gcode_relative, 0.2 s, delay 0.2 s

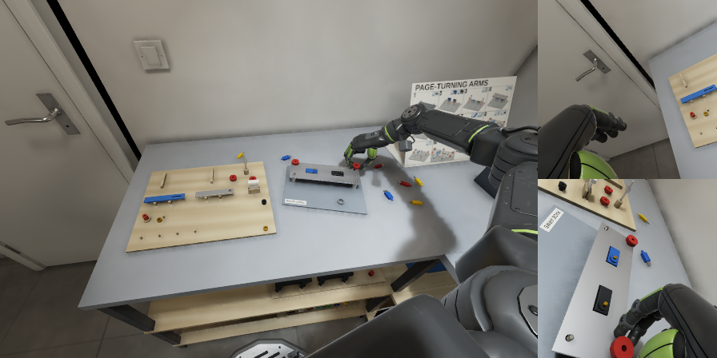R 493 -530 66, 1 0 -100, 71 70 1, 18, tips 16 28 124, 24 61 125, 6 61 125, -10 43 56, -22 42 51. L 378 272 376, 0 0 -100, -100 0 0, 96, tips 15 12 123, 21 -106 124, 4 -106 125, -13 -107 122, -28 -104 102. Base. Head -23 46. Camera 96 -33 571, 64 -27 -72, -39 -92 0

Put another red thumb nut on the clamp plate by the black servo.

T1 G91 G1 X0.0 Y0.0 Z0.0 A0.0 B0.0 C0.0 S3.3
